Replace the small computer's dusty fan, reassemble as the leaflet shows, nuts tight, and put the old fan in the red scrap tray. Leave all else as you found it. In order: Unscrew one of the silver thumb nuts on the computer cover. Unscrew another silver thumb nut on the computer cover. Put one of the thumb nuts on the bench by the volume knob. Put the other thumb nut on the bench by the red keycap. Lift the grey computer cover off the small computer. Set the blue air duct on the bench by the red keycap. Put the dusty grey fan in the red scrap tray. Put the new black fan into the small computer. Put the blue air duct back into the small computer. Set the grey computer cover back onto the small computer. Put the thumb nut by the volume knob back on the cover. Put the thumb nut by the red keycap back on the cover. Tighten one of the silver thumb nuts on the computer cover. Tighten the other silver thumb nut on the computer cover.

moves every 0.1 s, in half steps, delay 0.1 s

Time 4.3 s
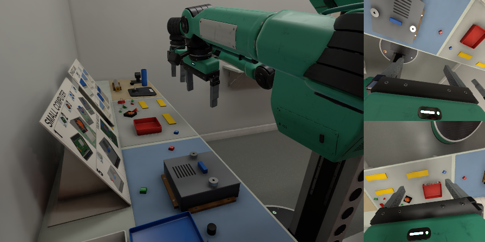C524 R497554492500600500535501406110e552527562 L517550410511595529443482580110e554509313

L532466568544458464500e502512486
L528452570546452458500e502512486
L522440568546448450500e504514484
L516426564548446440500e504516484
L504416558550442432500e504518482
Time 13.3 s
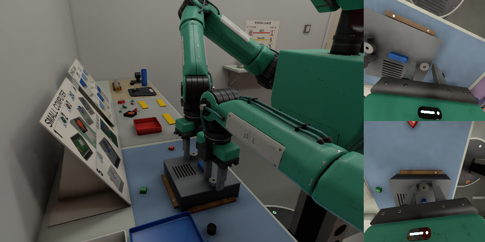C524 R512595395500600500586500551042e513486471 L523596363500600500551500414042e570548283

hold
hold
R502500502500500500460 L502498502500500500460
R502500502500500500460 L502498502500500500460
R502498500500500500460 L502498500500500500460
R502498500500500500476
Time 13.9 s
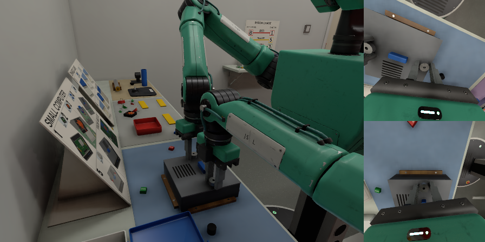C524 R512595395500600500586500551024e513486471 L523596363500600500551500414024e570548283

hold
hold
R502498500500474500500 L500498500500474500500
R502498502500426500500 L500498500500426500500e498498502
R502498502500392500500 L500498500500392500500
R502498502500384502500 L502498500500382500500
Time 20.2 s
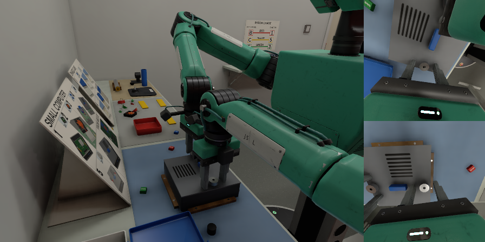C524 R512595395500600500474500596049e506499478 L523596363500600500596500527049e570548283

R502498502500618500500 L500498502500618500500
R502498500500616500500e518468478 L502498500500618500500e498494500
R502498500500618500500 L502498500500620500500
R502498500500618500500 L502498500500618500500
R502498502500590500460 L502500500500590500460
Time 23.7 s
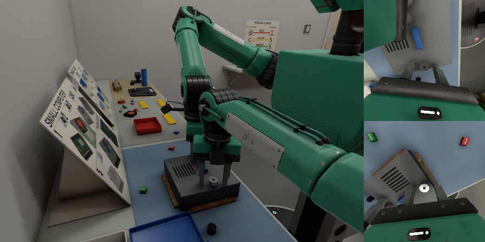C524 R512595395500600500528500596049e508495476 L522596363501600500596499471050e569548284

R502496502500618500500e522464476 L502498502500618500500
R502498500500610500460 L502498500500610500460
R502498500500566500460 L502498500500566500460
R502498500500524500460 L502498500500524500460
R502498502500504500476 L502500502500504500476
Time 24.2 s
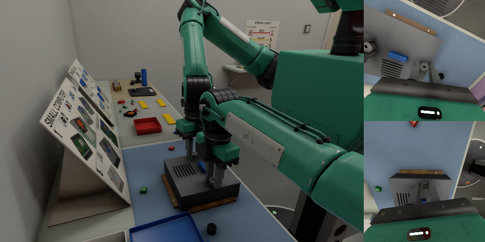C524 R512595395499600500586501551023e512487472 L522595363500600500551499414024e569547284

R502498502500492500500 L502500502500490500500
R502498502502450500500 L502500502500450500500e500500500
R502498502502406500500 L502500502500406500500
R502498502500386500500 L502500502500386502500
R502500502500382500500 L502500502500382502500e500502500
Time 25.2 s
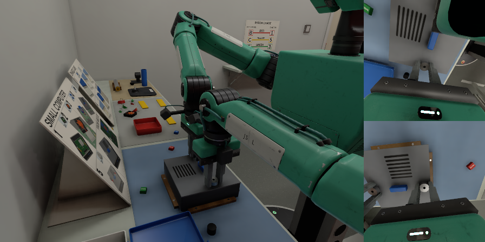C524 R512595395500600500439500579023e504502480 L523595363501600500579499561023e569548284

R502500502500390500500 L502500502498390502500
R502500500500432500500 L502500502498432502500
R502500500500476500500 L502500502498476500500
hold
hold
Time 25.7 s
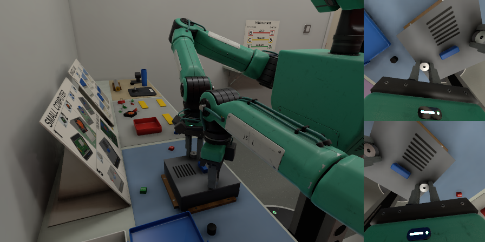C524 R512595395500600500407500538023e503506482 L523595363501600500537499593023e570549284

R502500500500500502526 L502500502498500500526
hold
hold
hold
R502498502500508500500 L500498500500510502500
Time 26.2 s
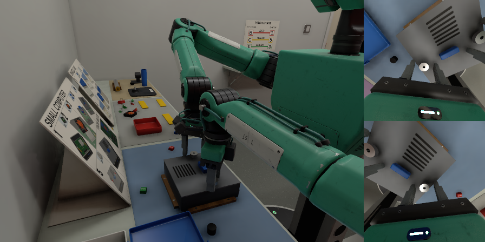C524 R512595395499600500407499537049e503506481 L523596363501600500537500593049e569549284

R502498502500550500500e506486494 L502498500500550500500e500494498
R502498500500594500500 L502498500500594500500
R502498500500614500500e510474486 L502496500500614500500
R502498500500618500500 L502496500500618500500
R502498500500618500500e512472484 L502498500500616500500
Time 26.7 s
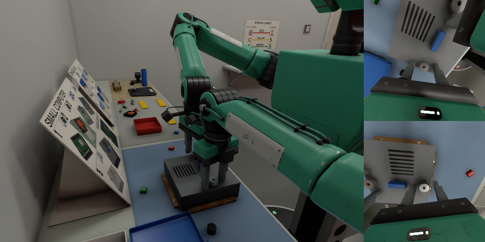C524 R512595395500600500453500588049e504502480 L523595363500600500588500547049e569548284

R502498500500616500500 L502500500500616500500
R502498500500616500500e516468482 L502498500500618500500e500496500
R502498502500618500500 L500498502500618500500
R502496502500620500500 L500498502500618500500
R500498500500610500460 L502498502500610500460
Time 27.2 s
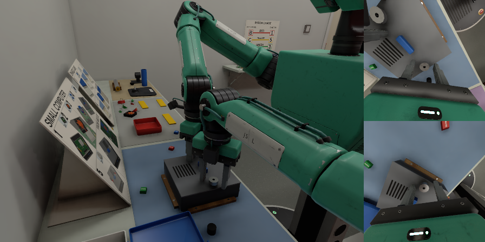C524 R512595395500600500558500581049e509493475 L522595363500600500581500442049e569547284

R500498500500568500460 L502498500500568500460
R502498500500524500460 L502500500500526500460
R502498500500504500476
R502498500500492500500 L502500502500492500500e502496496
R502498502500450500500e490516508 L502500500500450500500e500496500
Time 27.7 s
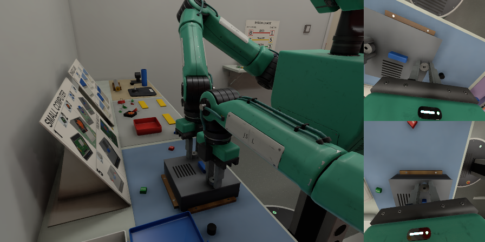C524 R512595395499600500585500552023e512488473 L523595363500600500552499415024e569547284

R502498502500406500500 L502500502500406500500
R502498502500386500500 L502500502500386500500
R502498502500382500500 L502498500500382502500
R504498502500382500500e482536516 L502500500500382502500e500500500
R504498502500382500500 L502500500500380502500
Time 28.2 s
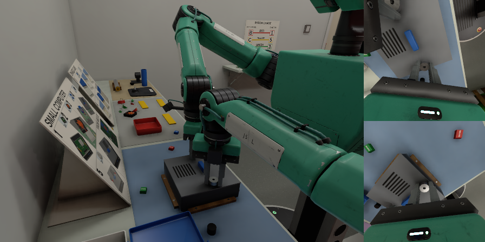C524 R511595395500600500501500600023e507497478 L522595363501600500600499498024e569547284

R504498502500382500500 L502500500500380502500
R504500502500382500500e486532510 L502500500498384502500
R504500502500382500500 L502500500498384500500
R502500502500390500500 L502500500498390500500e498502502
R502500502500432500500 L502500500498430500500
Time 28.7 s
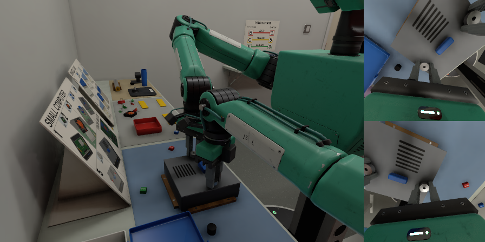C524 R511595395500600500417500555023e504504481 L522595363501600501556499583024e569549284

R502500502500476500500
hold
hold
R502500502500502500526 L502500500498500500526
hold
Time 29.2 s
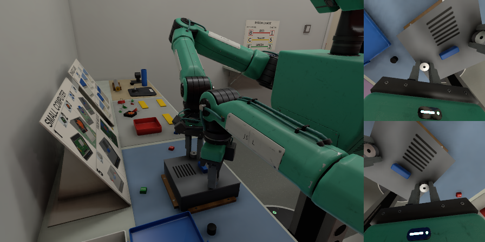C524 R511595395500600500407500537023e503506481 L522595363500600501537499593024e570548283

hold
hold
L502496502
hold
hold
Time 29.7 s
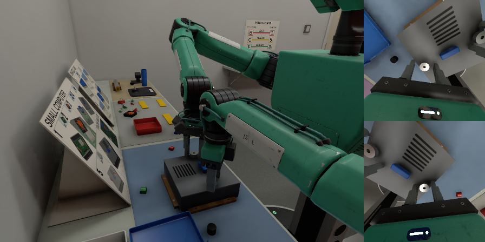C524 R512595395500600500407500538049e503506481 L523595363501600500537500593050e569548284

hold
R502498500500508500500 L502498500500508500500
R502498500500548500500 L502498500500550500500
R502498500500592500500e508478490 L500498500500594500500
R502498500500614500500 L502500500500614500500
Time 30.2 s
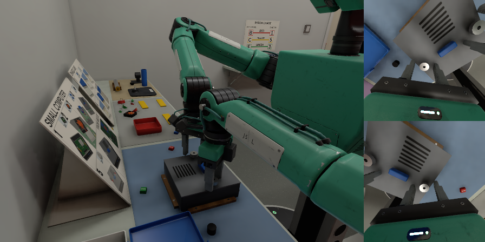C524 R511595395500600500420500560049e503505481 L523595363501600500560500580050e569548284

R502496500500618500500 L502500502500616500500e498496502
R502498502500618500500 L502498502500618500500
R502498502500618500500e516466482 L502496502502620500500
R502498500500618500500 L502498500502618500500
R502496500500616500500 L502498500500616500500e498496502
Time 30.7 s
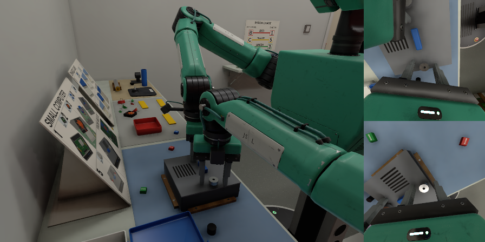C524 R512595395500600500518500598049e507497478 L523595363501600500598499482050e569548284

R502498500500616500500 L502500500500618500500
R502498500500610500460 L500498502500610500460
R502498500500568500460 L502498500500568500460
R502498502500524500460 L502498500500524502460
R502500502500504498476 L502500500500502502474
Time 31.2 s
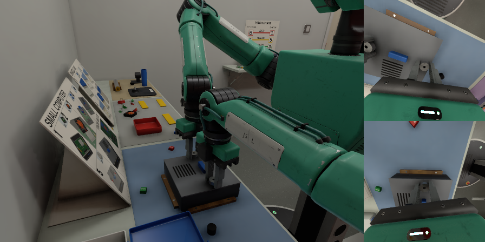C524 R512595395499600500586501551024e512488473 L523595363501600500551500414024e569547284

R502500502500492500500 L502500500500490500500
R502500502500450500500 L502500500500450500500e500498500
R502500502502406500500 L502500500500406500500
R502500502502386500500 L502500502500386500500
R502500502500380500500e480540518 L502500500500382500500
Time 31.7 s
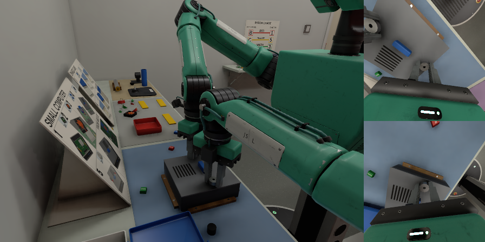C524 R512595395499600500555500584023e509491475 L523595363501600500584500446023e569547284

R502500502500380500500 L502500500500382500500e500498500
R502500502500380500500 L502500500498380500500
R502500502500380500500 L502500500498380500500
R502500502500380502500e486532510 L502500500498382500500
R502500502500380502500 L502500500498382500500
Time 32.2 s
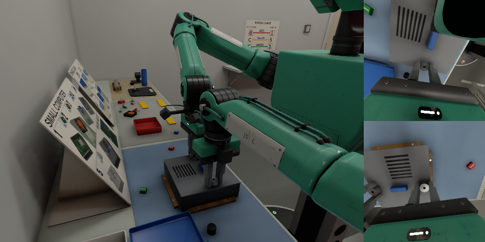C524 R512594395500600500448500586023e505501480 L522595363500600500585499552023e569548284

R502500502500390500500 L502500500498390500500
R502500502500432500500 L502500500498432500500
R502500502500476500500 L502500500500476500500
hold
hold
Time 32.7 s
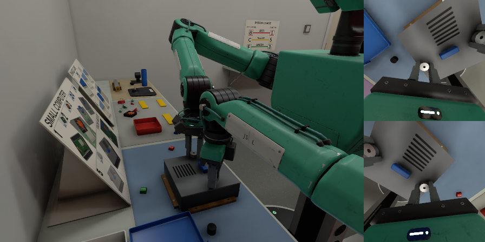C524 R512594395500600500407500537023e503507482 L522595363500600500537499593023e570549284

R502500502500500500526 L502500500498500500526
hold
L502498502
hold
R502498500500510502500 L502498502500510500500
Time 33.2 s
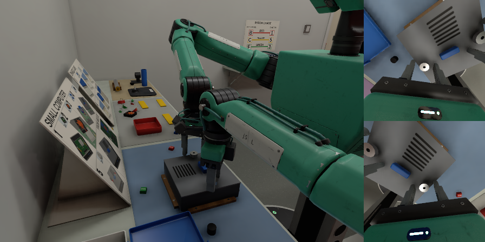C524 R512595395500600500407500537049e503507482 L523595363501600500537500593049e569549284

R502498500500550502500e504484492 L502498500502550500500e500496498
R502498500500594500500 L502498500502594500500
R502498500500614500500e510474488 L502498500500614500500
R502498500500618500500 L500498502500618500500
R502498500500616500500e512472484 L500498502500616500500e500496500
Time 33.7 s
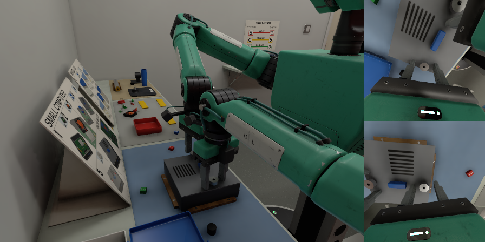C524 R512595395499600500463500593049e505501479 L522595363501600500593499537049e569548284

R502498500500618500500 L502498500500618500500
R502498500500616500500 L502498500500618500500
R502498500500616500500e516468480 L502498500500616500500
R500498502500618500500 L502498502502616500500
R502498502500610500460 L502498502502610500460e500496500
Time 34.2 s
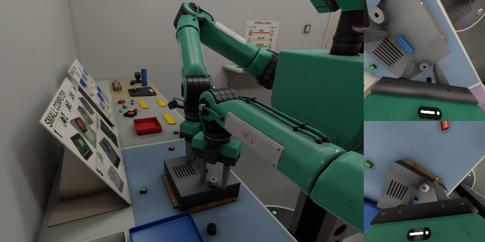C524 R512595395500600500558500581049e508493476 L522595363501600500581499442049e569547284

R502498502500568500460 L502500500500568502460
R502498500500524500462 L502498500500524502460
L502500502500504500500
R502498502500492500500 L502500502500492500500
R502498502500450500500 L502500502500450500500
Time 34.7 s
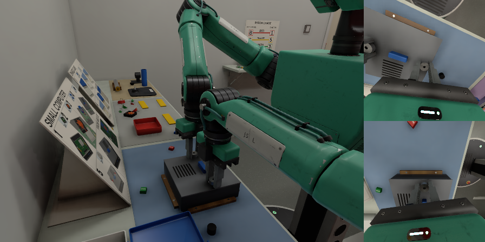C524 R511595395499600500585501552023e511489473 L522595363500600500553500415022e569547283

R502498502500406500500 L502500502500406500500
R502498502500386500500e480536518 L502500502500386500500e500502500
R502498502500382500500 L502500502500382500500
R504498502500382500500 L502500500500380500500
R504498502500382500500 L502500500500382500500
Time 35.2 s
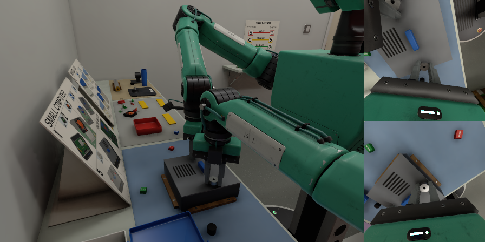C524 R511595395499600500502500600023e506498478 L523595363500600500600500499022e569548284

R504498502500382500500e486530510 L502500502500382500500e496502502
R504498502500384500500 L502500502500384500500
R504498502500382500500 L502500502500382500500
R504500502500390500500 L502500502500390500500
R504500502500430500500 L502500500500430500500
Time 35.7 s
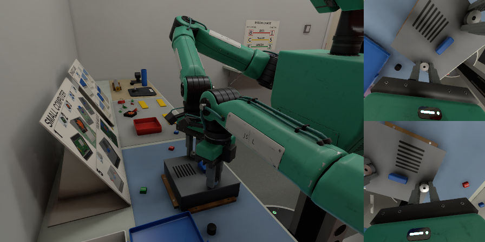C524 R511594395500600500417500556023e503504481 L523595363500600500556500583022e569548284

hold
R502500502500496500500 L502500500500496500500
hold
hold
R502500502500502500526 L500500502500500500527
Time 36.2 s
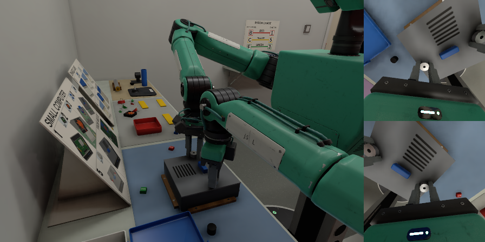C524 R511594395500600500407500537023e502507482 L523595363500600500537500593022e570549284

hold
R502498502 L502498500
hold
R502498500500508500500 L502498500500508500500
R502498500500550500500e506482490 L502498502500550500500e496492500
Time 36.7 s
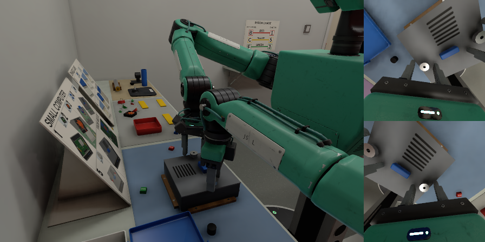C524 R512594395500600500408500538049e503507482 L523595363500600500538500593049e570549284

R502498500500594500500 L502498502500594500500
R502498500500614500500 L502498500500614500500
R502498500500616500500 L502498500500618500500
R502498500500618500500e512470482 L500498502500618500500e500496500
R502498502500618500500 L502498502500618500500
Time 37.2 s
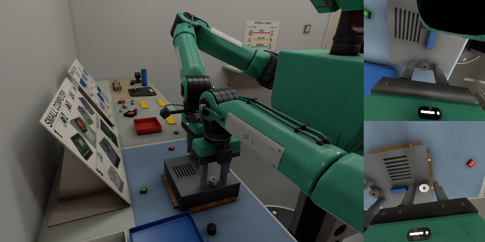C524 R512595395500600500473500596049e505501480 L522595363501600500596499527049e569548284

R502498502500618500500 L502498500500618502500
R502498500500616498500e516470478 L502498500500618500500
R502498500500616498500 L502498500500618500500
R502498500500610500460 L502498500500608500460e500496500
R502498502500568500460 L502498500500568500460
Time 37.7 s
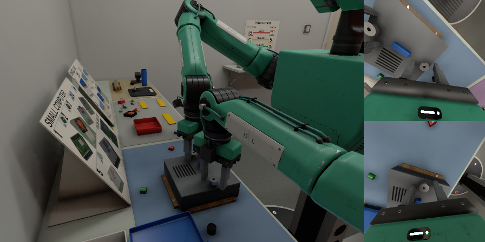C524 R512595395500600500574500567049e509491475 L523595363500600500567500426048e569548284

R502498500500524500460 L502498502500524500463
R502498502502504500478 L502500502
R502498502500492500500 L502500502500492500500
R502498502500450500500 L502500502500450500500
R502498502500406500500 L502500502500406500500
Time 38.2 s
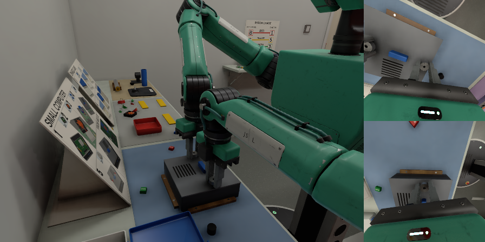C524 R512594395500600500583501556022e511489473 L523595363500600500557500418023e569547284

R502498502500386500500 L502500502500386500500e500504500
R502498502500382500500 L502500502500382502500
R502500502500382500500e484536512 L502500502500382502500
R502500502500382502500 L502500502500380500500e500502500
R502500502500382502500 L500500502500380500500
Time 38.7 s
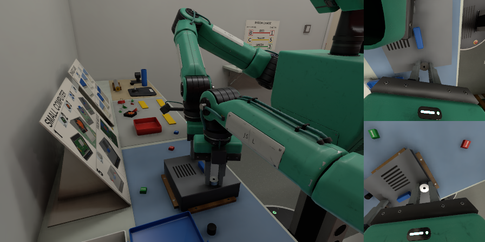C524 R512594395500600500490500599022e506498478 L523595363500600500600500510023e569548284

R502500502500382502500 L500500502500382500500
R502500502500382500500 L500500502500382502500e500502500
R502500502500390500500 L500500502498388500500
R502500502500432500500 L500500502498432500500
R502500502500476500500 L500500502500476502500
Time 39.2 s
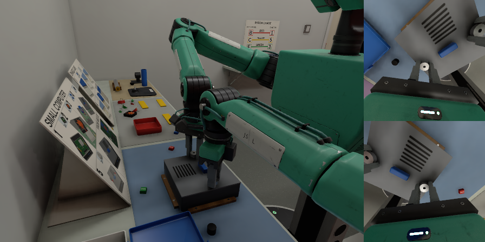C524 R512594395500600500408500539022e502507482 L523595363501600500539500592023e569548284

hold
hold
R502500502500500500527 L500500502500502500527
hold
hold
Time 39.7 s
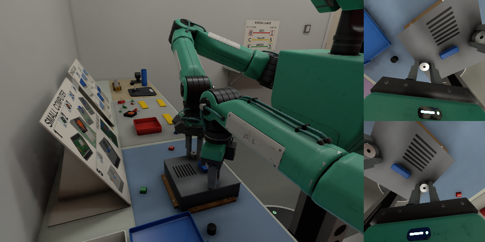C524 R512594395500600500407500537022e502507482 L523595363501600500537500593041e569548284

hold
hold
hold
hold
L502498500
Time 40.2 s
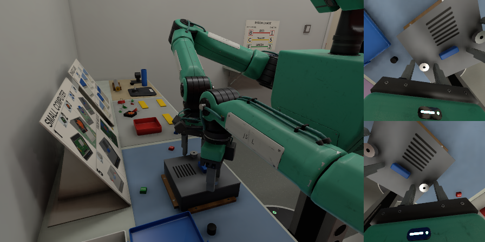C524 R512595395500600500407500537049e502507482 L522595363500600500538500593049e569548284

R502498500500510502500 L502498500500508500500
R502498500500550502500e506484492 L502498500500548500500
R502498500500592500500 L502498500500592500500
R502496500500612500500 L502498500500614500500
R502498500500618500500e510474488 L502498502500618500500e498494500
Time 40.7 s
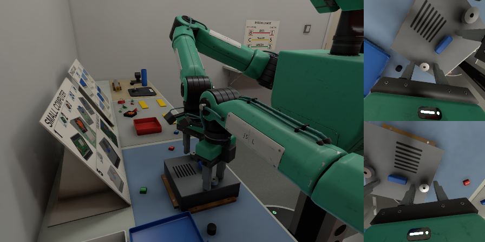C524 R512595395500600500435500576049e504504481 L523595363501600500576499565049e569548284

R502498502500618500500 L502500502500616500500
R502498502500618500500 L502498500500616500500
R502498500500618500500e514468482 L502498500500618500500
R502498500500616500500 L502498500500618500500
R502498500500618500500 L502498500500618500500e498496502
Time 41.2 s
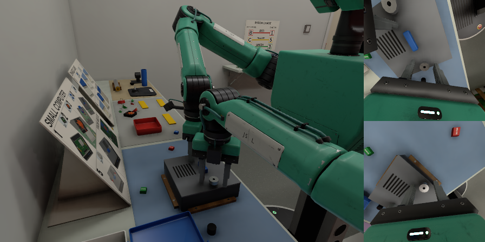C524 R512594395500600500539500592049e507496477 L522595363501600500592499462049e569547284

R502498500500610500460 L502500502500610500460
R502496500500568500460 L500498502502568500460
R502498502500524500460 L502498500502524500462
R502500502500502500476 L500498500500504502500
R502500502500490500500 L500498500500492502500
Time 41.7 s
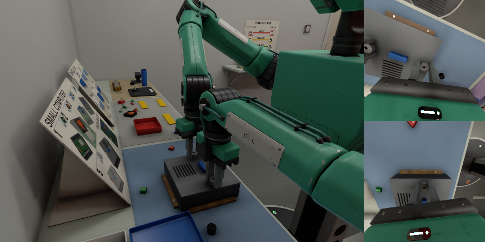C524 R512594395500600500586500550023e511490474 L523595363501600500550500414023e569547284

R502500502500450500500e488516504 L500498500500450502500
R502500502500406500500 L500498500500404500500
R502500502500386500500 L500498500500384500500
R502500502500382500500 L500498500498382502500e498500502
R502500502500382502500 L502498500498380502500
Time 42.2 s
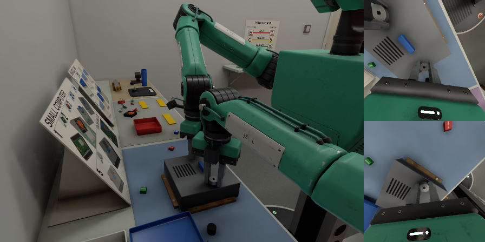C524 R512594395500600500534500594023e508495477 L523595363501600500594500466023e569548284

R502500502500382500500e484532512 L502498500500380500500
R502500502500380500500 L502498500500382500500
R502500502500382500500 L502498500498382500500
R502500502500382500500e488532510 L502498500498382500500e498498502
R502500502500390500500 L502498500498390500500
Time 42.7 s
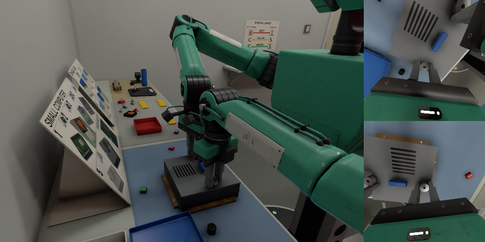C524 R512594395500600500431500572023e504503480 L522595363500600500572499569023e569548284

R502500502500430500500 L502498500498430500500
hold
hold
hold
R502500500500500500526 L502498500498500500526
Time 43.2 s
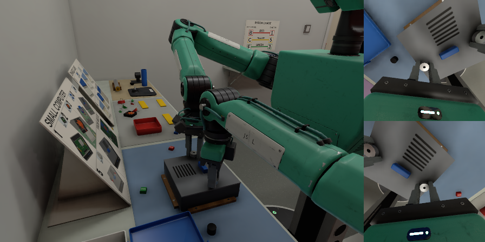C524 R512594395500600500407500538023e503507482 L522595363500600500538499593023e569548284

hold
hold
L502498502500500500500
R502498502500528500500 L502498502500526500500
R502498500500574500500e506482494 L502498500500574500500
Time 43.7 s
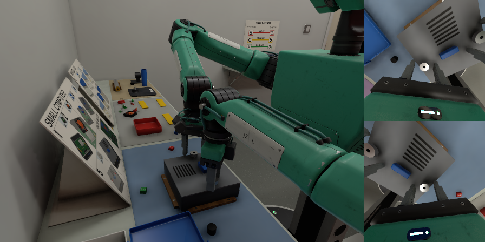C524 R512594395500600500408500540049e502507482 L522595363500600500540500592049e569548284

R502498500500606500500 L502498500500606500500
R502498500500616500500 L502498500500616500500e498496502
R502498500500618502500 L502500500500618500500
R502498500500618500500e512468484 L502498500500618500500
R502498502500618500500 L502498500500618500500
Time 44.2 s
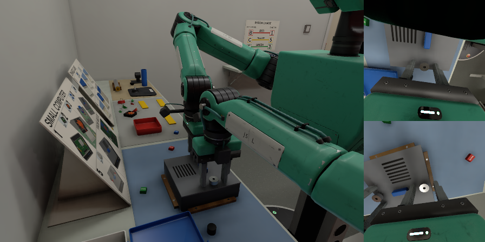C524 R512594395500600500484500599049e505501480 L523595363501600500599500516049e569548284

R502498502500618500500 L502498502500618500500
R502498500500616500500 L502500502500616500500e498498502
R500498500500618500500e520464476 L500498502500618500500
R502498500500592500460 L502498500500592500460
R502496500500544500460 L502498500500544500460
